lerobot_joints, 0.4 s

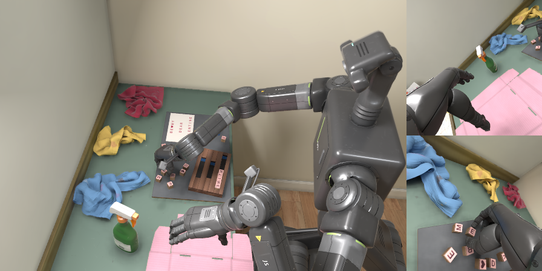R joints 72 7 -81 74 29 -92 95, 579 -12 29, 0 0 -100, 87 -50 0, 13, tips 16 27 124, 16 66 125, 6 44 74, -10 40 66, -22 39 59. L joints 35 68 6 132 73 -103 38, 377 350 275, 0 0 -100, -100 0 0, 96, tips 15 12 123, 21 -106 124, 4 -106 125, -13 -107 122, -28 -104 102. Torso joints 240. Base. Camera 337 762 1014, 10 -71 -70, -97 -22 8
{"right_j1.pos": 71.7, "right_j2.pos": 6.6, "right_j3.pos": -81.1, "right_j4.pos": 73.6, "right_j5.pos": 29.2, "right_j6.pos": -92.3, "right_j7.pos": 94.8, "right_grip.pos": 14, "right_thumb_x.pos": 15.6, "right_thumb_y.pos": 26.8, "right_thumb_z.pos": 124.3, "right_index_x.pos": 15.5, "right_index_y.pos": 66.2, "right_index_z.pos": 125.4, "right_middle_x.pos": 6.5, "right_middle_y.pos": 43.6, "right_middle_z.pos": 74.0, "right_ring_x.pos": -10.0, "right_ring_y.pos": 40.2, "right_ring_z.pos": 66.1, "right_little_x.pos": -21.6, "right_little_y.pos": 38.5, "right_little_z.pos": 59.3, "left_j1.pos": 35.3, "left_j2.pos": 68.1, "left_j3.pos": 5.8, "left_j4.pos": 132.0, "left_j5.pos": 72.6, "left_j6.pos": -103.3, "left_j7.pos": 37.5, "left_grip.pos": 100, "left_thumb_x.pos": 15.0, "left_thumb_y.pos": 12.0, "left_thumb_z.pos": 123.1, "left_index_x.pos": 21.1, "left_index_y.pos": -105.7, "left_index_z.pos": 124.2, "left_middle_x.pos": 4.0, "left_middle_y.pos": -106.2, "left_middle_z.pos": 125.3, "left_ring_x.pos": -12.6, "left_ring_y.pos": -106.9, "left_ring_z.pos": 121.5, "left_little_x.pos": -28.2, "left_little_y.pos": -104.4, "left_little_z.pos": 102.2, "t1.pos": 240.2, "forward.pos": 0.0, "left.pos": 0.0, "turn_left.pos": 0.0}

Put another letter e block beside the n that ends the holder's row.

{"right_j1.pos": 71.7, "right_j2.pos": 6.7, "right_j3.pos": -81.1, "right_j4.pos": 73.7, "right_j5.pos": 29.2, "right_j6.pos": -92.3, "right_j7.pos": 94.8, "right_grip.pos": 6, "right_thumb_x.pos": 15.6, "right_thumb_y.pos": 31.8, "right_thumb_z.pos": 124.3, "right_index_x.pos": 15.5, "right_index_y.pos": 61.2, "right_index_z.pos": 125.4, "right_middle_x.pos": 6.2, "right_middle_y.pos": 43.2, "right_middle_z.pos": 73.8, "right_ring_x.pos": -10.0, "right_ring_y.pos": 40.2, "right_ring_z.pos": 66.2, "right_little_x.pos": -21.3, "right_little_y.pos": 38.4, "right_little_z.pos": 59.4, "left_j1.pos": 35.3, "left_j2.pos": 68.1, "left_j3.pos": 5.8, "left_j4.pos": 132.0, "left_j5.pos": 72.6, "left_j6.pos": -103.3, "left_j7.pos": 37.5, "left_grip.pos": 100, "left_thumb_x.pos": 15.0, "left_thumb_y.pos": 12.0, "left_thumb_z.pos": 123.1, "left_index_x.pos": 21.1, "left_index_y.pos": -105.7, "left_index_z.pos": 124.2, "left_middle_x.pos": 4.0, "left_middle_y.pos": -106.2, "left_middle_z.pos": 125.3, "left_ring_x.pos": -12.6, "left_ring_y.pos": -106.9, "left_ring_z.pos": 121.5, "left_little_x.pos": -28.2, "left_little_y.pos": -104.4, "left_little_z.pos": 102.2, "t1.pos": 240.2, "forward.pos": -0.1, "left.pos": -0.3, "turn_left.pos": 0.0}
